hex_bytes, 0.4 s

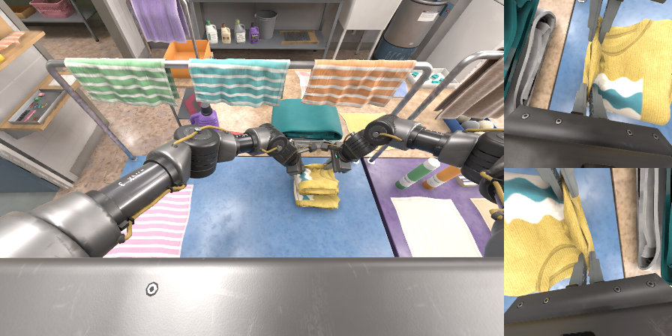R 319 684 436, -17 96 21, 1 -21 98, 7. L 210 681 431, 52 83 21, -1 25 -97, 7. Base. Head 0 58. Camera 1626, 0 85 53, 100 0 0

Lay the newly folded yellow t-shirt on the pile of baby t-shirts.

8117D27AE8028057F2F1D82A8247BA800800800F1D800800800800800
